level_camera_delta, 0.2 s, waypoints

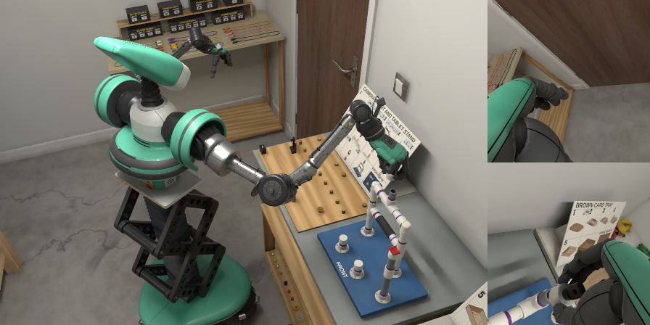R 369 915 954, 3 100 -1, 80 -3 -59, 20, tips 15 30 124, 24 65 125, 6 65 125, -10 43 56, -22 42 51. L -167 991 1739, 0 100 0, -63 0 -77, 96, tips 15 12 123, 21 -106 124, 4 -106 125, -13 -107 122, -28 -104 102. Base. Camera 1298, -5 66 75, 100 7 0

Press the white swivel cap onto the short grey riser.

R510521486498509500485t500514496i499494499m500493497r500500500l501499501 L500500500 B500500500
